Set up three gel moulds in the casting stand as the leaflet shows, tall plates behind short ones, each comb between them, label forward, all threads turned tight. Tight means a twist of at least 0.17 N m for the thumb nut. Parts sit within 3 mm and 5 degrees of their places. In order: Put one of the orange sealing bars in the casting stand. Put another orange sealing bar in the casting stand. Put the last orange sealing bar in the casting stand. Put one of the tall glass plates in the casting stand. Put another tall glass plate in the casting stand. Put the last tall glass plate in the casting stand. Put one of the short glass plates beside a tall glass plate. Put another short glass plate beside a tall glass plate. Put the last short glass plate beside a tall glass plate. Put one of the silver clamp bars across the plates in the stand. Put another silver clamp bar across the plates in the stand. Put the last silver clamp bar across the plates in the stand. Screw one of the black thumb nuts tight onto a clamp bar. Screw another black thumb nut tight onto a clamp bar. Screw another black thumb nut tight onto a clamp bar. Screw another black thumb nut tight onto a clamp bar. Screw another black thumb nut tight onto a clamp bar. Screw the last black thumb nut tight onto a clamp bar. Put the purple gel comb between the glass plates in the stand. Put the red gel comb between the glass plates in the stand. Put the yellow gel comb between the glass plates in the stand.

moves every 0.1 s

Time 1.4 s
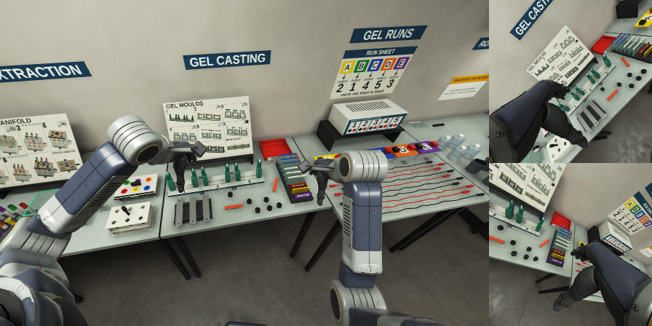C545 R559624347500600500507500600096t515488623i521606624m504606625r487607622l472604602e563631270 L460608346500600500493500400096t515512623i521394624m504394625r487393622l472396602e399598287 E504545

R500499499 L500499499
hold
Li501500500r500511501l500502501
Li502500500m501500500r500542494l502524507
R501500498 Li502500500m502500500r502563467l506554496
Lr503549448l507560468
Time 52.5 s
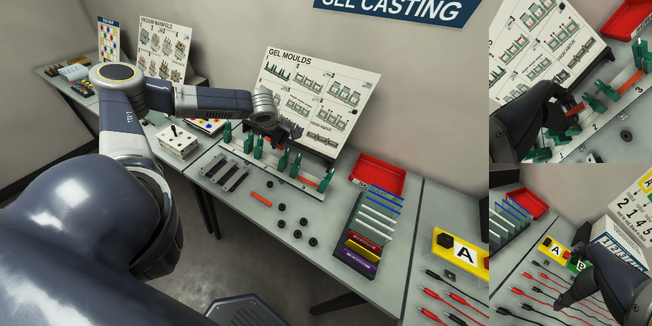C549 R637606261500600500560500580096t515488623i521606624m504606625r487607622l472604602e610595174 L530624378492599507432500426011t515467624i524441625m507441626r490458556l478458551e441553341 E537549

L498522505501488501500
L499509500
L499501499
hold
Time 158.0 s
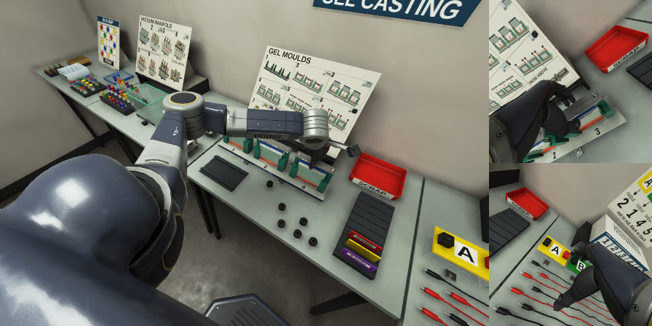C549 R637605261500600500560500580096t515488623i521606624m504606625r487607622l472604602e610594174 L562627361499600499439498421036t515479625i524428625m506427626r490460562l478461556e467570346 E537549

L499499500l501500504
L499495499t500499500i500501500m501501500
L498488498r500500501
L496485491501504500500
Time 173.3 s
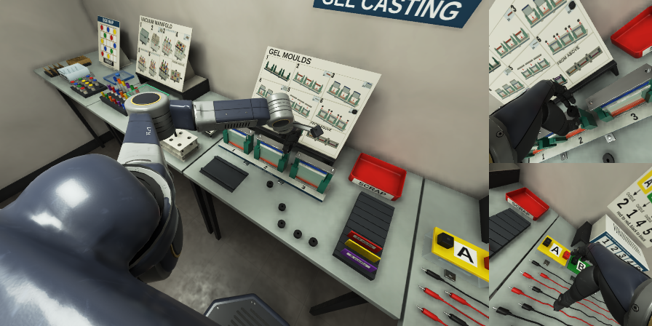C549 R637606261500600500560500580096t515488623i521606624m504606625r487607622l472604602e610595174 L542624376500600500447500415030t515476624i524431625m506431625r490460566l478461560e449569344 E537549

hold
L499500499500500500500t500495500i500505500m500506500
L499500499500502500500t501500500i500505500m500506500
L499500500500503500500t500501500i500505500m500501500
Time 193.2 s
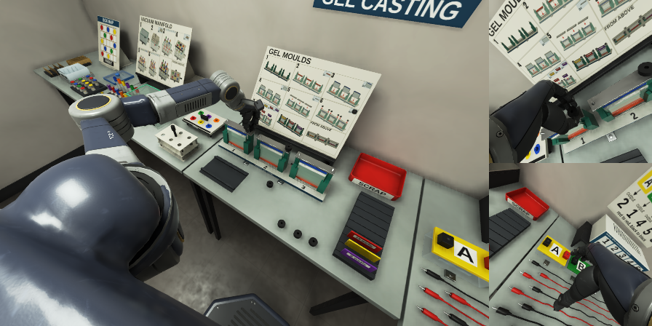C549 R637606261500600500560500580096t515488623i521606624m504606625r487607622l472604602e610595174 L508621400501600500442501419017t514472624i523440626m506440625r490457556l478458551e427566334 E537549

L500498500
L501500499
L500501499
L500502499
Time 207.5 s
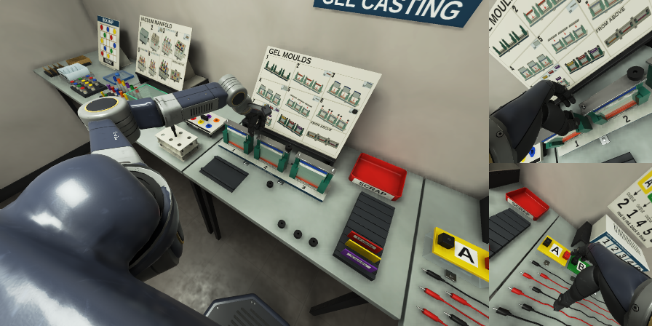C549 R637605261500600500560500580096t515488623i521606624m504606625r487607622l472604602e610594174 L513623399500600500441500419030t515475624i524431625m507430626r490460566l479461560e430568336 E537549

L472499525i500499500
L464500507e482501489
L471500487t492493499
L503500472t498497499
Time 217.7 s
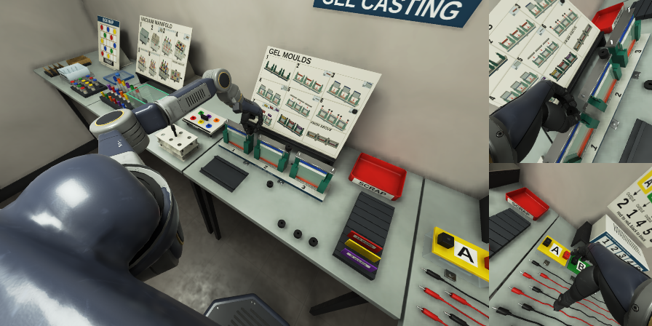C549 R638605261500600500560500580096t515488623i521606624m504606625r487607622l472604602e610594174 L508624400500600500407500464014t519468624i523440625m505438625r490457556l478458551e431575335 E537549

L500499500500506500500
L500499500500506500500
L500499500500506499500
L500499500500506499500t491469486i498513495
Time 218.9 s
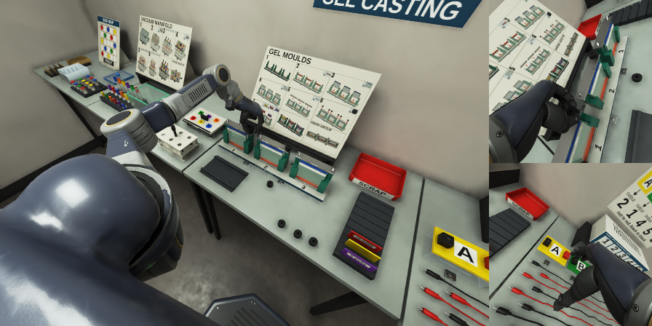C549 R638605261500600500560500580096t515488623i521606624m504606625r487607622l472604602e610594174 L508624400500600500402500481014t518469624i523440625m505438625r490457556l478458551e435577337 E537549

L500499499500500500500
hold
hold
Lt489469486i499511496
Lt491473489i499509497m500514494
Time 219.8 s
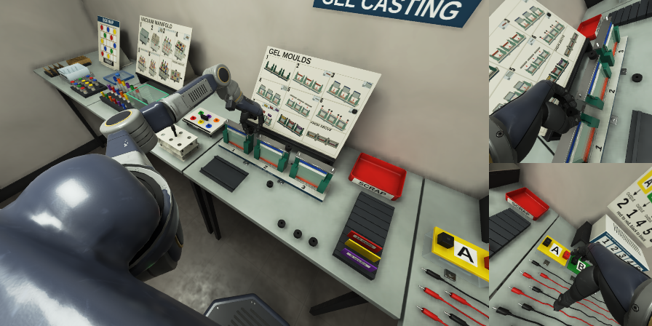C549 R637605261500600500560500580096t515488623i521606624m504606625r487607622l472604602e610594174 L509623400500600500402500481018t519471625i524440624m505437626r490457556l478458551e435577337 E537549

Lt498503499i500496500m500496499
Lt497507499i500492501m500493500r500501502l500501503
Lt497507499i500492501m501494500r500502506
Lt498504500r500500505l501502506
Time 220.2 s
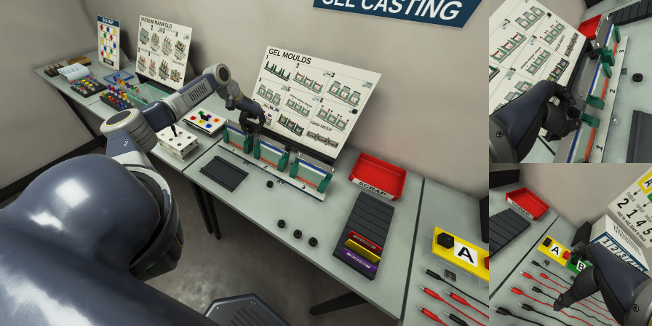C549 R637605261500600500560500580096t515488623i521606624m504606625r487607622l472604602e610594174 L508623400500600500402500481032t516478624i524432625m505430625r490459559l478459553e435577337 E537549

L499500499t499500500i500497500r500500503l501501503
Lr500500502l500500503
Lr500500502l500500502
L500499499r500500502
L500498499r500500502l501500501
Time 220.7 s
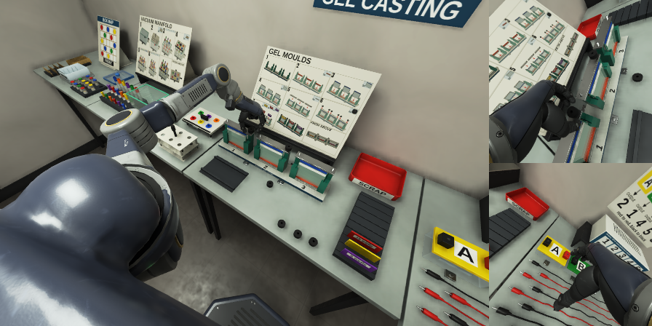C549 R637605261500600500560500580096t515488623i521606624m504606625r487607622l472604602e610594174 L508623400500600500402500481034t515478624i524429625m506429625r490459564l478460558e435577337 E537549

Ll501500501
L499492499
L499486498r500501501
L502487493500497500500l500501501
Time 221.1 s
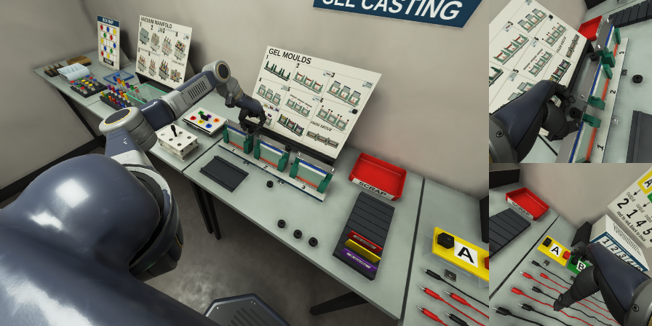C549 R637605261500600500560500580096t515488623i521606624m504606625r487607622l472604602e610594174 L508620400500600500402500481034t515478624i524429625m506429625r490459565l479460559e435575337 E537549

L505493485500492500500r500501501
L510498474500485500500e481497490
L513500464501478499500e477492488
L515501459501474499500
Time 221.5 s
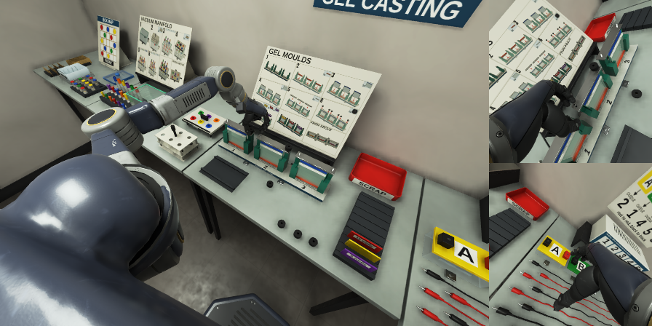C549 R637605261500600500560500580096t515488623i521606624m504606625r487607622l472604602e610594173 L513619389500600501408500460034t515478624i524429625m506429625r490460566l478461560e427573333 E537549

L515502459500472499500e487497492
L515505461500471498500e497506497
L515509463501471498500e507509503
L514514465501471499500
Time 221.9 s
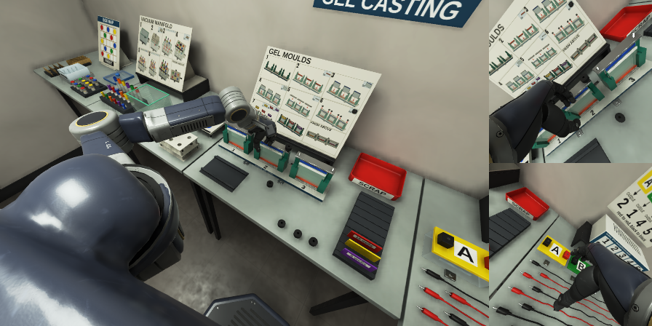C549 R638605261500600500560500580096t515488623i521606624m504606625r487607622l472604602e610594174 L519621372501600502433502426034t515478624i524429625m506429625r490460566l478461560e425574332 E537549

L513520467501470499500
L512526470502470499500
L511531474502471499500
L508531481501476499500e534524507
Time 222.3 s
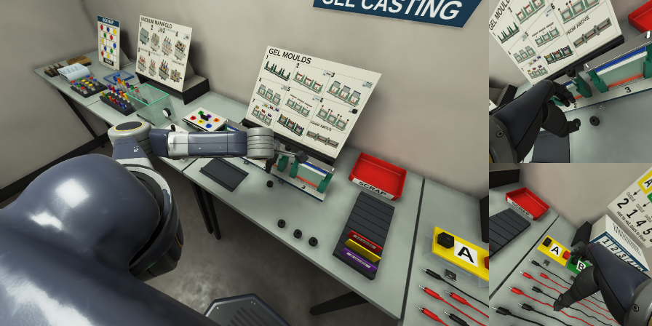C549 R637605261500600500560500580096t515488623i521606624m504606625r487607622l472604602e610594174 L525633359501600504471504404034t515478624i524429625m506429625r490460566l478461560e438585336 E537549

L503529490501482500500
L500519496501489500500
hold
hold
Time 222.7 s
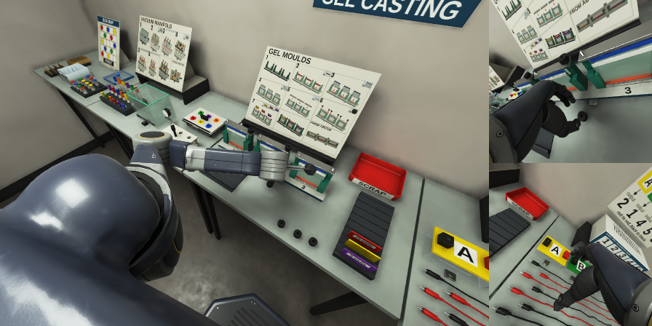C549 R637605261500600500560500580096t515488623i521606624m504606625r487607622l472604602e610595174 L526641356501600506489506401034t515478624i524429625m506429625r490460566l478461560e444591337 E537549

hold
hold
L500500500
hold
L499500500
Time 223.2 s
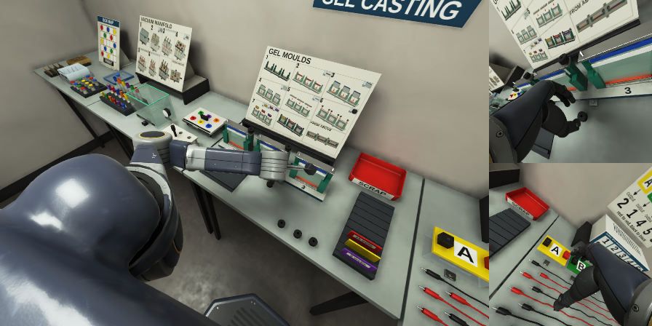C549 R637605261500600500560500580096t515488623i521606624m504606625r487607622l472604602e610594174 L526641356501600505488505401034t515478624i524429625m506429625r490460566l478461560e444590337 E537549

hold
hold
L498509499499500500500
L497518498498499500500
L498521498
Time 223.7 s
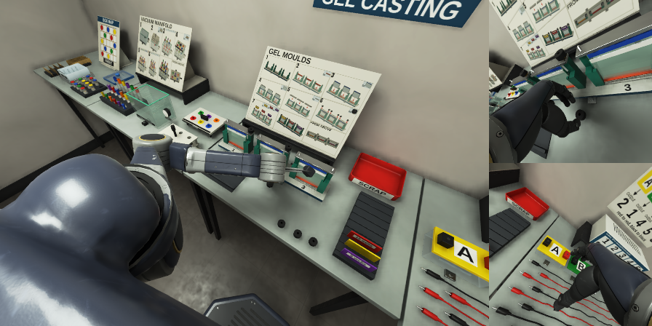C549 R637605261500600500560500580096t515488623i521606624m504606625r487607622l472604602e610594174 L526645356500600504489504401034t515478624i524429625m506429625r490460566l478461560e444593336 E537549

L499520499t500497500i500504500m500504500
L499516500t500496500m500505500e501504498
L499511499i500504500m500505500
L499505499t500497500i500504500m500505500
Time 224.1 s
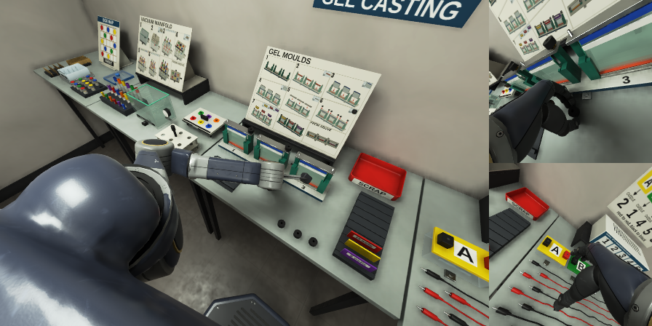C549 R637606261500600500560500580096t515488623i521606624m504606625r487607622l472604602e610595174 L526653356500600504489504401027t515475624i524433625m506433625r490460566l478461560e444595334 E537549

Lt500497501i500504500m500505500
Li500505500m500505500
Lt500496500i500505500m500505500
Lt500499500i500505500m500503500
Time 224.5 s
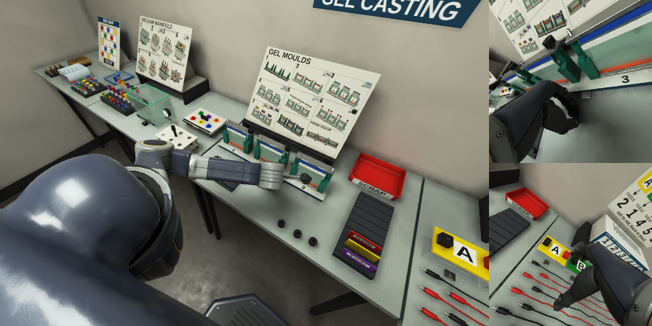C549 R638606261500600500560500580096t515488623i521606624m504606625r487607622l472604602e610595174 L526653356501600503489504401020t515473625i524438626m506439626r490460566l478461560e444595335 E537549

Lt501493498i500502499m500502498
Lt501487496i499503498m500504497r500500497l501499498
Lt502481495i499506498m500506497
L499500500t501483496i498507498r500500497l501500497
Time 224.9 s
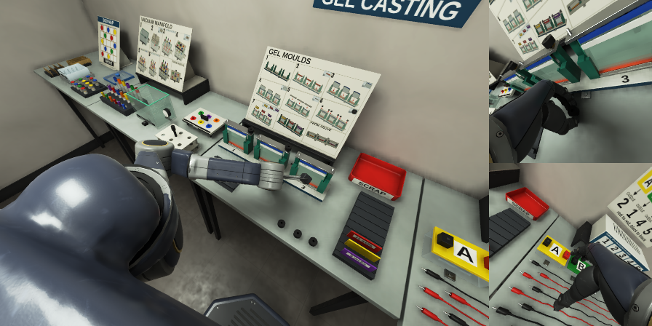C549 R637606261500600500560500580096t515488623i521606624m504606625r487607622l472604602e610595174 L526653356501600503489503401018t515471624i524438625m506439625r490460564l479461558e444595334 E537549

L498495501t501485496m499507498r500500497l501500497
L497488503i498509497m499507497
L492484508500502500500t501491498i499506498m500505498r500500497l500500498
L485483515500504500500r500500497l500500498
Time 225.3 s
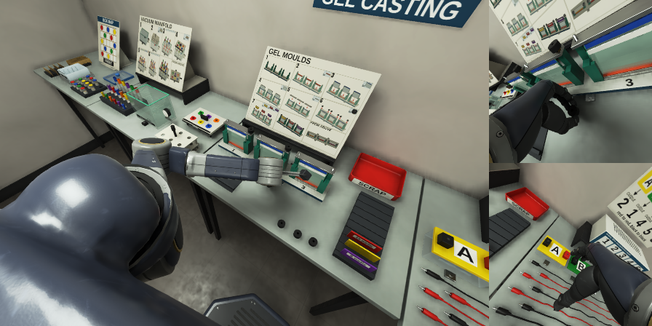C549 R637606261500600500560500580096t515488623i521606624m504606625r487607622l472604602e610595174 L524649358500600503488503401017t515471624i523437625m506439625r490460561l479461555e442593334 E537549

L478479524500506500500l500500498e472478498
L472474531500508500500t501489497r500499497l500499498e466472495
L469471534500509500500e464472490
L468471534500510500500e467470488
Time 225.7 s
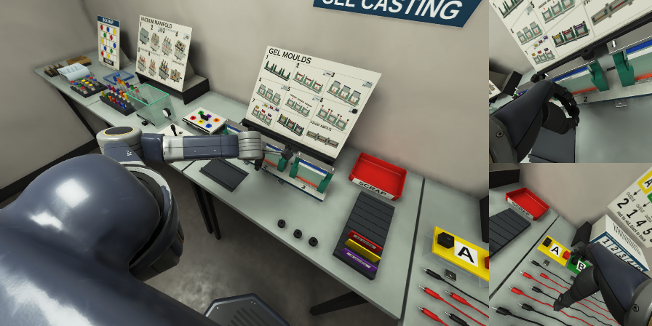C549 R637605261500600500560500580096t515488623i521606624m504606625r487607622l472604602e610594174 L513638371501600503477503403018t515471624i523438625m506439625r490459557l479460552e428582332 E537549

L468471534500511500500r500499499l500499499
L469470534500511500500
L470471536500511500500t501487496i499507498m500505498r500498499l500499499
L471474538500511500500t501485496m500506498
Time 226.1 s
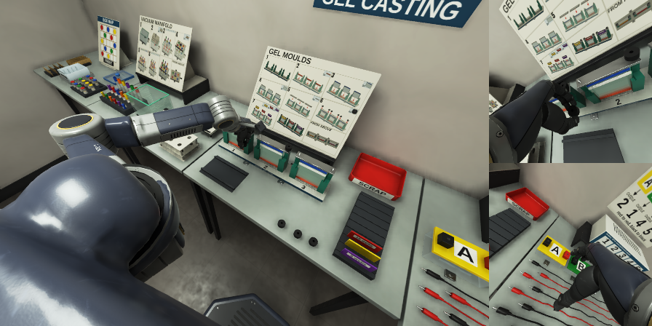C549 R638605261500600500560500580096t515488623i521606624m504606625r487607622l472604602e610595174 L499625386501600503461503408018t515471624i523438625m506439625r490458556l478459551e417571326 E537549

L473480541500511500500i499508497e497486499
L476485545500511500500m499507497
L479491546500510500500
L482496544500509500500
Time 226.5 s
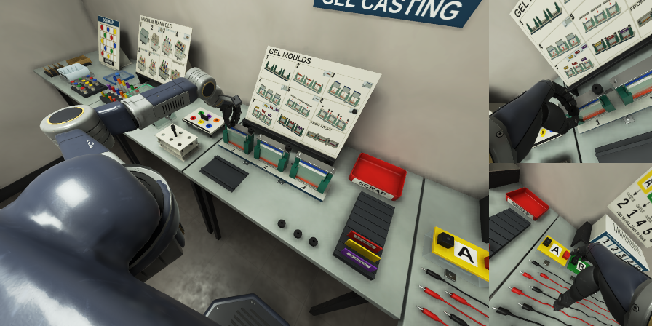C549 R638605261500600500560500580096t515488623i521606624m504606625r487607622l472604602e610594174 L490619404502600503449503414017t515471624i524438625m506440625r490457556l478458551e418568327 E537549

L486499536500507501500
L490500525500504501500
L494499512501502500500
hold
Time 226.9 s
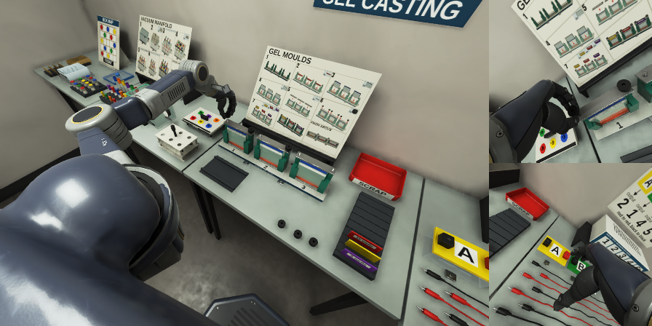C549 R637605261500600500560500580096t515488623i521606624m504606625r487607622l472604602e610594173 L484618418502600502441503419017t515471624i524438625m506440625r490457556l478458551e424571331 E537549

Lt502487496i499507498m500505498
Lt501490498i499505499m500503499
L500500499
L499502499t501490497i499506498
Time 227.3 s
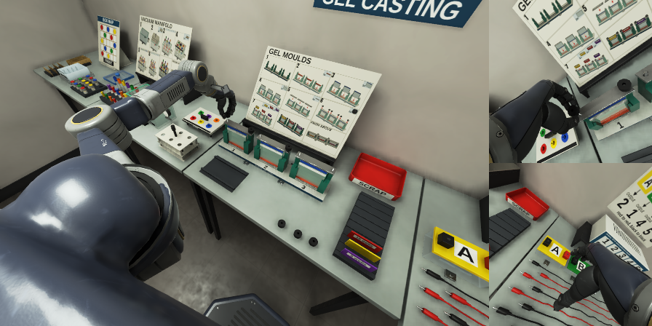C549 R637605261500600500560500580096t515488623i521606624m504606625r487607622l472604602e610594174 L484618418501600503441503419018t515471624i524437625m506439625r490457556l478458551e424571332 E537549

L499504499499500500500m500504498
L498504498e501499501
L499504498e500498500
L499505499
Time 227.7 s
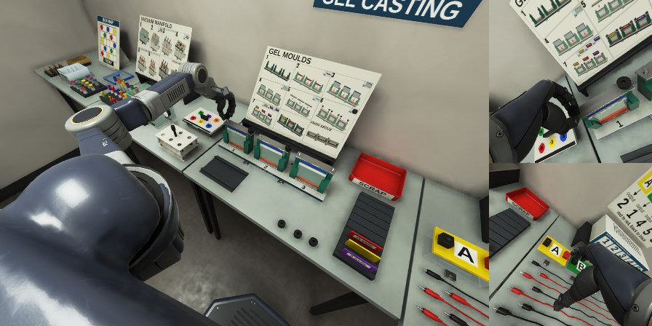C549 R637605261500600500560500580096t515488623i521606624m504606625r487607622l472604602e610595174 L483621418501600502441502419018t515471624i524438625m506440625r490457556l478458551e424571331 E537549

L500505499
L500505499
L500506499
hold
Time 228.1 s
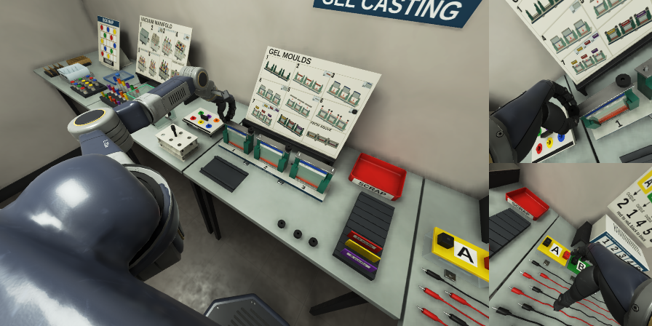C549 R637606261500600500560500580096t515488623i521606624m504606625r487607622l472604602e610595174 L483623418502600502441502419017t515471624i524438625m506440625r490457556l478458551e424572331 E537549

hold
Lt501488497i499507498
Lt501490498i499506499
Lt502489498
L500500498499499501500t501495499i499503499m500502499
L500499498498499502500t500500499i500500499m500499500
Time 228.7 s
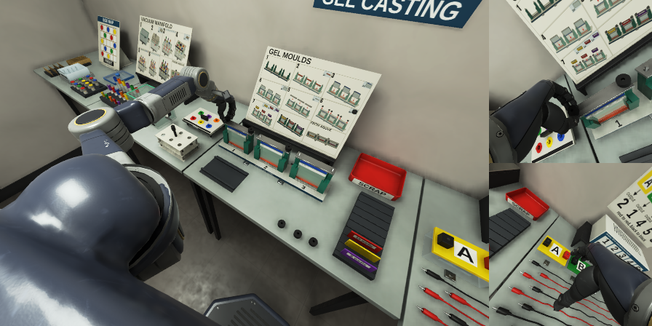C549 R638606261500600500560500580096t515488623i521606624m504606625r487607622l472604602e610595174 L483623418501600501442501419018t514471624i524437625m506439625r490457556l478458551e424572332 E537549

L497498501t500502500i500499500m500499500
L491498504t500503500i500498500m500498500
L485498502t500504500i500496500m500496500
L481499496t500502500
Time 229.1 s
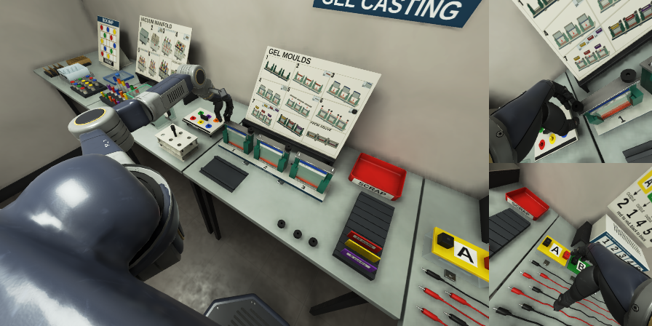C549 R637606261500600500560500580096t515488623i521606624m504606625r487607622l472604602e610595173 L479623419500600500442500419027t514475624i524431626m506436625r490457556l478458551e424572332 E537549

L496499485t500501500
L522499474e494494497
L536500482i500508498
L533500502i500513498
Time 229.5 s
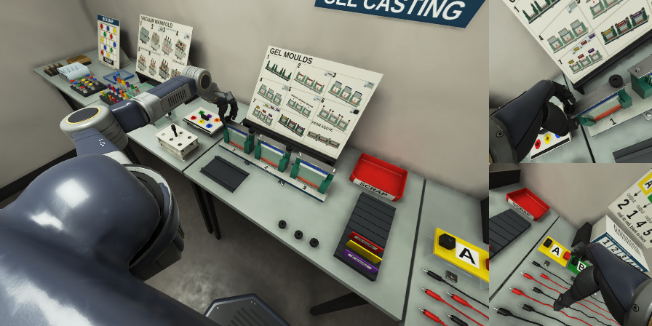C549 R638605260500600499560500580096t515488623i521606624m504606625r487607622l472604602e611594173 L485623414500600501443500418032t514475624i524429625m504426627r490457556l478458551e423570330 E537549

L512499519m501509498
L481498528i500500501m500500499r500502502l500501501
L467500514i500497501m501498500r500503503
L465500494t492494499m501497500l500501501e479499486
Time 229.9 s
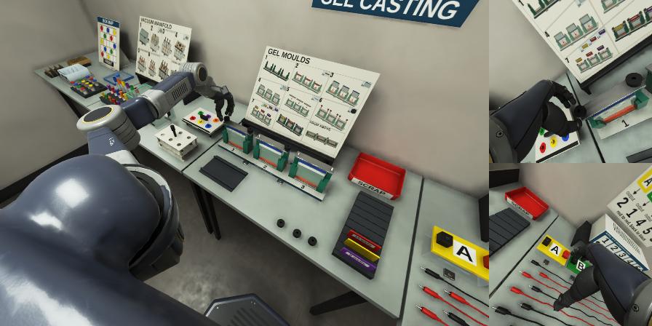C549 R637605261500600500560500580096t515488623i521606624m504606625r487607622l472604602e610594174 L479622422500600500442500418030t516478624i524432625m506432625r490460558l478459552e427572334 E537549

L491501476t496495499r500500502l500500501
L521500468t499499500r500499504l501501505
L537500480
L534500502t501500500i500512498m500501500r500500503
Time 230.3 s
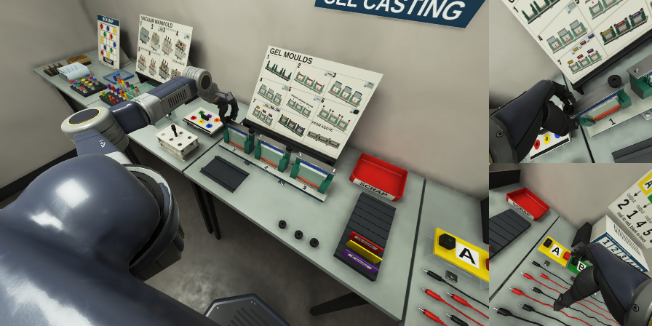C549 R638605260500600499560500580096t515488623i521606624m504606625r487607622l472604602e611594173 L487623414500600500442500418031t514476624i524430626m506428625r490459562l479460556e423571330 E537549

L511498520i500504499m501507499r500500502l500500502
L480499528i500501500m500501500r500500502l500500502e515502509
L466500514i500499500r500500502e498501499
L464500494t492495500e480501487
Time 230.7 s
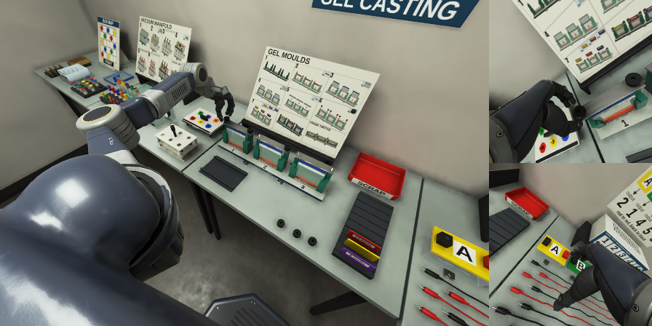C549 R637606261500600500560500580096t515488623i521606624m504606625r487607622l472604602e610595174 L479623421499600500442500418032t517478624i524432625m506431625r490459565l478460559e427572334 E537549

L490501477t495495499i500499500e478499485
L522500469t499499500r500500501l500500501
L538499480
L535500502i501512499
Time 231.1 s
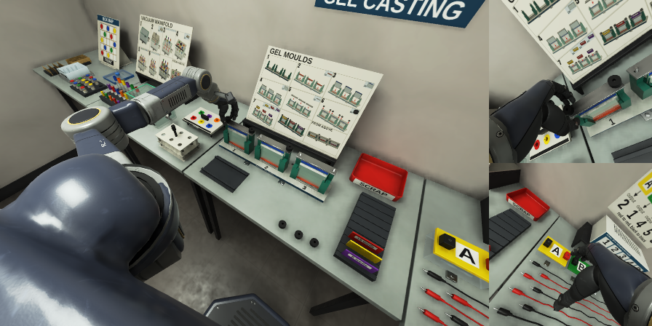C549 R638605260500600499560500580096t515488623i521606624m504606625r487607622l472604602e611594173 L487623414500600500442500418032t515476624i524430625m506428626r490459566l478461559e423571330 E537549

L510499520i500504500m501506499
L479499528i500501500
L466500514i500499500e498501499
L465500494t492495499e480500487
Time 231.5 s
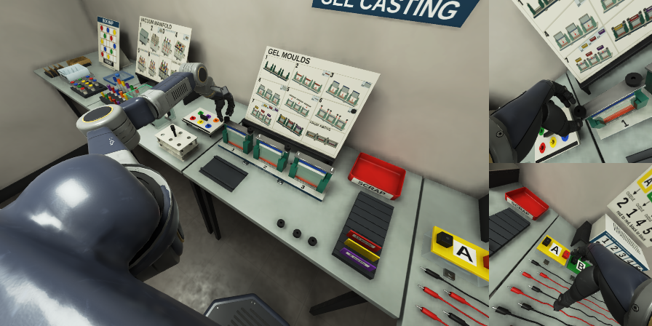C549 R637605261500600500560500580096t515488623i521606624m504606625r487607622l472604602e610595174 L479623421500600500442500418032t517478625i524431625m506431625r490459566l478460560e427572334 E537549

L490501476t495495499m500499500e478500485
L521500468t499498500e489498493
L537499481e506496505
L534500503i501512499e523498517
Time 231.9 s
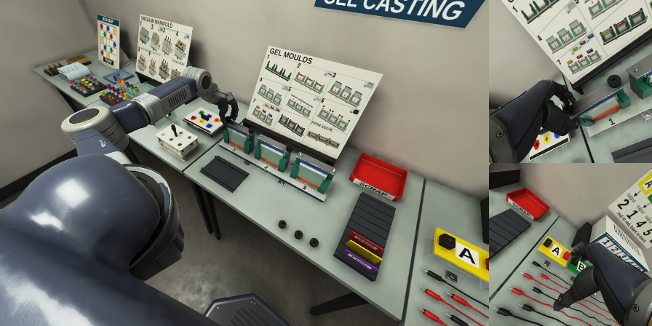C549 R638605260500600500560500580096t515488623i521606624m504606625r487607622l472604602e610594173 L487623414500600500442500418032t515475624i524430625m506428626r490459566l478460560e423571330 E537549

L510498520i500504500m501507499
L480498528t500501500i500501500m500502500
L466501514i500499500
L464501494t492495499
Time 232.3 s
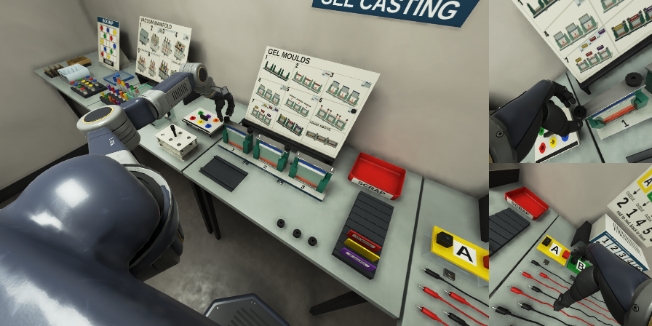C549 R637606261500600500560500580096t515488623i521606624m504606625r487607622l472604602e609595174 L481623422499600500442499418034t519481625i524431625m506431626r490459566l478460560e427572334 E537549

L479501484t495494499e480500487
L492499490t499498500
hold
hold
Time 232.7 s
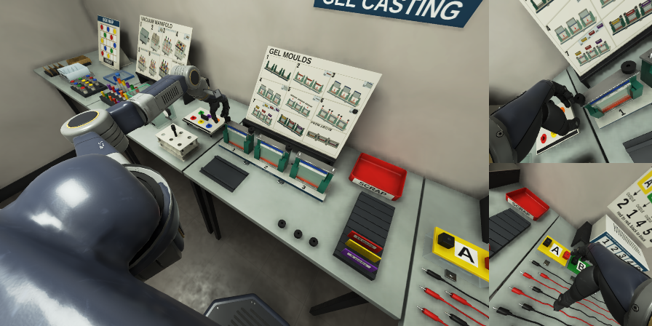C549 R638605261500600500560500580096t515488623i521606624m504606625r487607622l472604602e610594174 L476623418500600500442500418030t515475624i524430625m506431626r490459566l478460560e422572330 E537549

L504499496
L519499485i500501500
L535499476
L541499488i501504500e514496511
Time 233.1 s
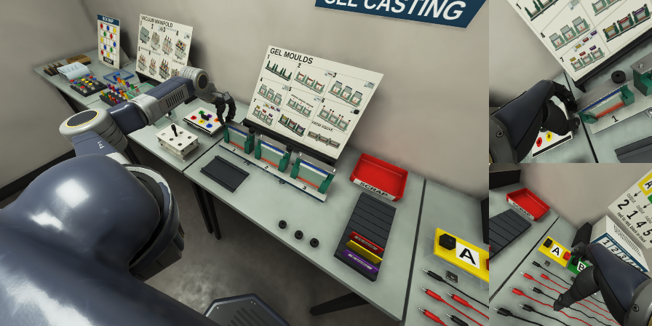C549 R638605260500600499560500580096t515488623i521606624m504606625r487607622l472604602e611594173 L486623413500600500443500418034t515475625i523428626m505425627r490459566l478460560e423572329 E537549

L528499509i501509499
L497498525i500502500
L472501525
L464501506i500499500
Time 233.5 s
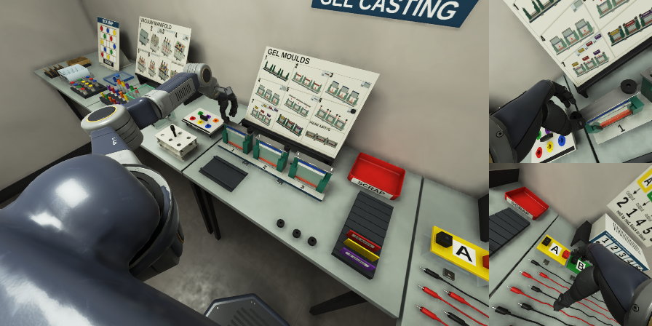C549 R637606261500600500560500580096t515488623i521606624m504606625r487607622l472604602e609595174 L482623422499600499442499418036t522482625i523431626m506431626r490459566l478460560e428572335 E537549

L468501487t489494499e476499485
L501501472t496496499
L529499472t499499500
L538499489i501508499
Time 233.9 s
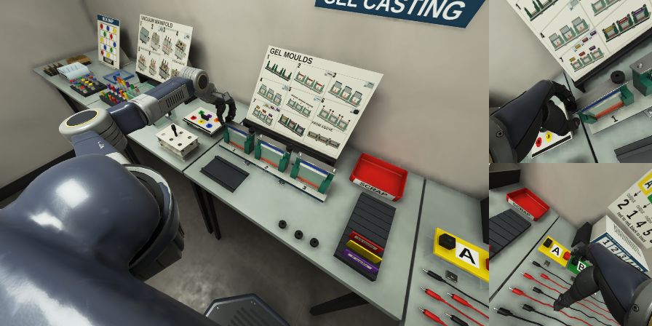C549 R638605260500600499560500580096t515488623i521606624m504606625r487607622l472604602e611594173 L485623413500600500443500418034t515475624i524428626m505425627r490459566l478460560e422571329 E537549

L527499510i500509498
L497498525i500502500
L472500525e510501507
L464500506i500499500e490500494
